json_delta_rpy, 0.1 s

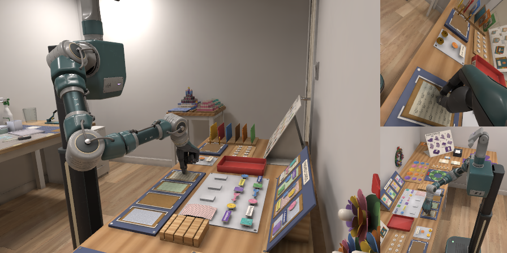R 387 39 23, -2 -10 -99, 17 98 -10, 0, tips 15 40 125, 17 51 125, 6 44 70, -10 41 62, -22 40 56. Base. Camera 740 -919 420, -31 93 -21, 95 31 -4

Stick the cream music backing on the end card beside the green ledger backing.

{"arm": {"position": {"x": -0.2, "y": -1.1, "z": -1.0}, "rotation": {"roll": 3.3, "pitch": -0.5, "yaw": 0.0}}}
